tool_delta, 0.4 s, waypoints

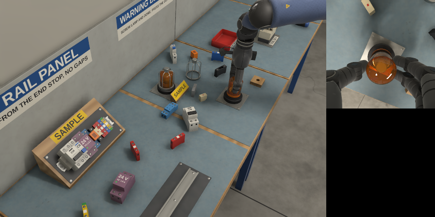R 290 821 975, -1 100 -1, 18 1 98, 46, tips 0 -35 176, 15 34 178, -15 33 178. Base. Camera 903, 0 70 71, 100 0 0

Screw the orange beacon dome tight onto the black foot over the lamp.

R502500501500500583485t500513497i500490498m500490498 B500500500
